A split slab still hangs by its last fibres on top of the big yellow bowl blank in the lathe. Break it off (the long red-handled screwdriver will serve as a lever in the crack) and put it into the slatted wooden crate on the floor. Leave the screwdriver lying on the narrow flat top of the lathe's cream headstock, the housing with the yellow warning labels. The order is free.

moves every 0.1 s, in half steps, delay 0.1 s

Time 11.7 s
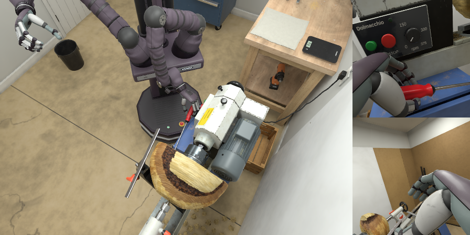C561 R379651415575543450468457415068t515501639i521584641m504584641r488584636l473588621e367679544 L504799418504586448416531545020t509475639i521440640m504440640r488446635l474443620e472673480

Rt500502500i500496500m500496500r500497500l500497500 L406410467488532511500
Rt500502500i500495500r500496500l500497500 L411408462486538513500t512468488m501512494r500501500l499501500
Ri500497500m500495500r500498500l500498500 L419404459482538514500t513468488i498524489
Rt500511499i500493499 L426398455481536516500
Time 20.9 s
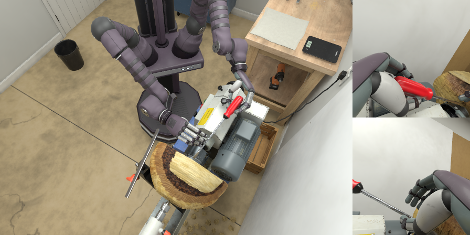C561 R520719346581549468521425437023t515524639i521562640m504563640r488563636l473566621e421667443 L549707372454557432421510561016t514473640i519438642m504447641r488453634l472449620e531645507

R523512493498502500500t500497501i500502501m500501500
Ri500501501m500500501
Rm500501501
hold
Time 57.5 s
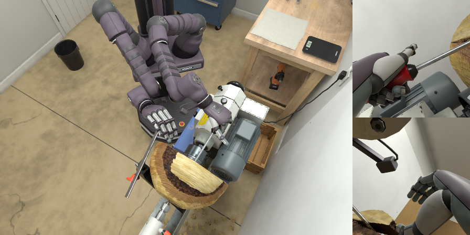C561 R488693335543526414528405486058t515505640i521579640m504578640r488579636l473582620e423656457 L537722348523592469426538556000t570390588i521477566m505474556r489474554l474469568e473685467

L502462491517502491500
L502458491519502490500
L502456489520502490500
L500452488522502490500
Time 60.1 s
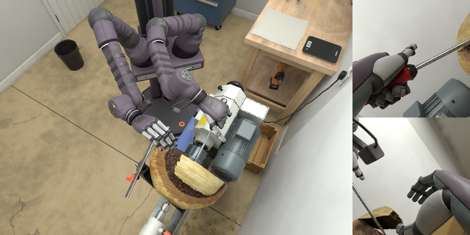C561 R487691326561544434537410475058t515505640i521579640m504578640r488579636l473582620e418660451 L537709348544587477437549560000t570390588i521477566m505474556r489475552l474471567e471687467

Ll500499497
hold
L486478492
R498498502 Ll499499497
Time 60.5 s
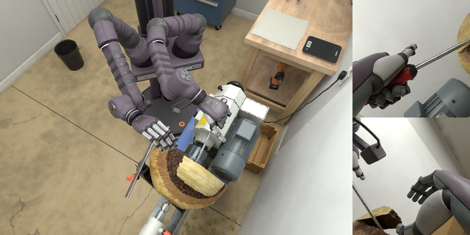C561 R487691326561543434537410476058t515505640i521579640m504578640r488579636l473582620e418660451 L537708348544587477437548561000t570390588i521477567m505474555r489475551l474472565e472687466

R496498501
Ll500499497
hold
Lm500497501r499499497
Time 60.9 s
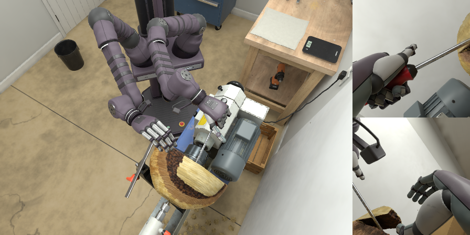C561 R486691325561543434537410476058t515505640i521579640m504578640r488579636l473582620e418660451 L537708348544587477437548561000t570390588i521477566m505474555r489475551l474473565e472687466

R498498502 L487478494l500499497
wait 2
R506500499502500502500t500505500i500496500m500495500r500495500l500495500 L487486496511500504500
R513504493503500506500 L485496499511496512500
R520506490503502507500i500496500 L486506501510492519500
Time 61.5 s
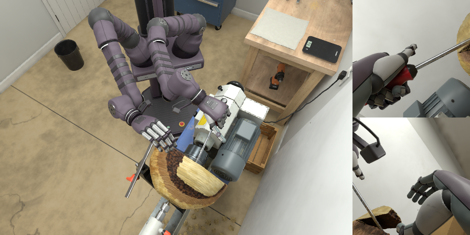C561 R487691325561545435538411475051t515509640i521576640m504574640r488575636l473578620e418661450 L536709349541588478434546560000t570390588i521477566m505474555r489475551l474473564e473686466

R522508488505502507500t500503500m501500500 L486512503508488521500
R522508488505502507500t501514498i500493499m500497499 L486516503508486523500l500499497
R524508487506502509500t500501500i500498500m500499500 L487518505509486525500
R526510487506502509500t501510498i500493498m500496499 L489522504507486525500
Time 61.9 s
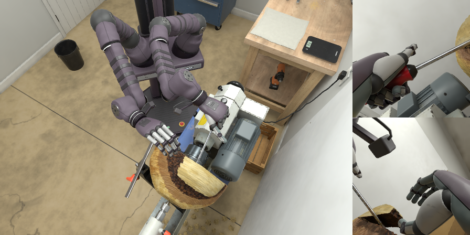C561 R491693322558550435542414471038t516518639i521570640m504572640r488574636l473577620e421662448 L534713350531593482424536555000t571390588i521477566m505474555r489475551l474473564e476685465

R524508487506502509500t499493501i500503501m500501501 L494526503505488526500
R524506487503502507500 L512530498500496522500
R525504491503502507500 L529532490498506519500
R525506491503502507500t500497500m500501500 L539536482492516514500
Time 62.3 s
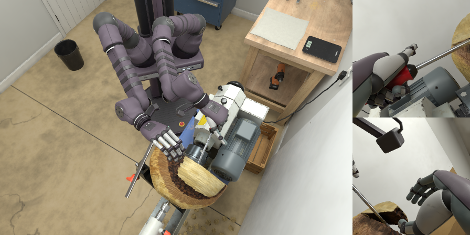C561 R494695319555555436546417468046t515512640i521573641m504572641r488574636l473577620e424663446 L534719349518597482419525553000t571390588i521477566m505474555r489475551l474473564e480683463

R523504492503502507500 L543532478490520510500
R519504492503502507500 L539528478489520508500
R515504493503502506500 L533522481491518508500
L522514490495512505500
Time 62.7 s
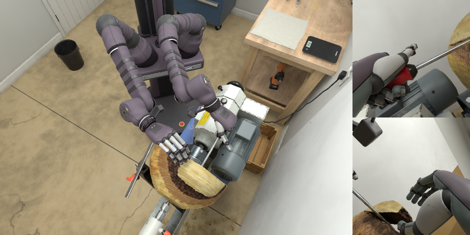C561 R498697318552558437549420466047t515511640i521573641m504573641r488574636l473577620e426664445 L540724344509596474424524561000t571390588i521477566m505474555r489475551l474473564e485680463

hold
R503496504
hold
hold
hold
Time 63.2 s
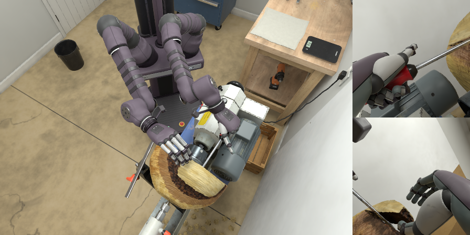C561 R498697317551559437549420465047t515511640i521573641m504573641r488574636l473577620e427664445 L542725343508596473426524562000t571390588i521477566m505474555r489475551l474473564e487679463

hold
hold
L503498504
R503496504 L505498503
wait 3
R513506491500500502500
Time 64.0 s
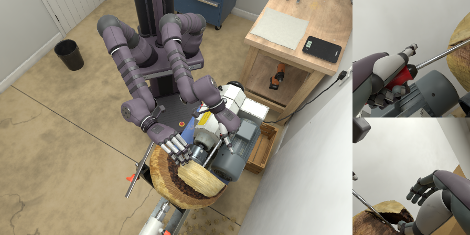C561 R498697317551559437549420465047t515511640i521573641m504573641r488574636l473577620e427664445 L542725343508596473426524563000t571390588i521477566m505474555r489475551l474473564e487679463

R524514479503500504500
R533520471503500506500
R533520471503500506500
R521512482 L501496504
